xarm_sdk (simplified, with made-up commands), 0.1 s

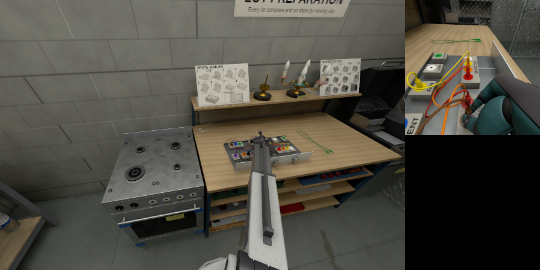R 706 -499 63, 54 -13 -83, -38 -92 -10, 0, tips 18 42 121, 16 63 122, 7 32 70, -8 28 64, -17 31 56. Base. Camera 37 150 826, 77 -18 -61, -23 -97 0
arm.set_servo_cartesian([705.9, -499.4, 63.5, -173.3, -33.0, -26.2])
arm.set_gripper_position(0)
arm.move_thumb(17.8, 42.3, 121.2)
arm.move_index(15.7, 62.8, 122.3)
arm.move_middle(6.8, 32.5, 70.0)
arm.move_ring(-7.7, 28.4, 64.1)
arm.move_little(-16.8, 30.6, 56.2)
base.move(0.0, 0.0, 0.0)

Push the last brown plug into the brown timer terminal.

arm.set_servo_cartesian([705.9, -498.5, 54.1, -173.2, -32.8, -26.2])
arm.set_gripper_position(5)
arm.move_thumb(18.9, 64.3, 110.2)
arm.move_index(20.6, 37.8, 113.3)
arm.move_middle(6.8, 32.3, 69.6)
arm.move_ring(-8.0, 28.5, 62.7)
arm.move_little(-16.4, 30.8, 57.7)
